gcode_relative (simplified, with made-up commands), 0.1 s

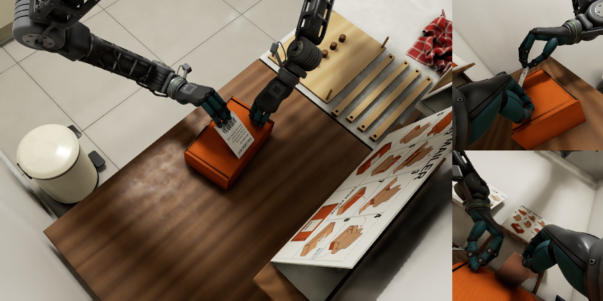R 145 -116 150, 82 30 -50, 47 16 87, 0, tips 16 43 123, 21 54 125, 5 55 125, -12 49 122. L 158 -15 87, 0 -28 -96, -37 89 -26, 0, tips 14 -43 122, 23 -51 125, 4 -50 124, -12 -51 121. Base. Camera 580 -443 1079, -34 27 -90, 53 84 5

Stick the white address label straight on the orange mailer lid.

T1 G91 G1 X0.8 Y0.9 Z1.9
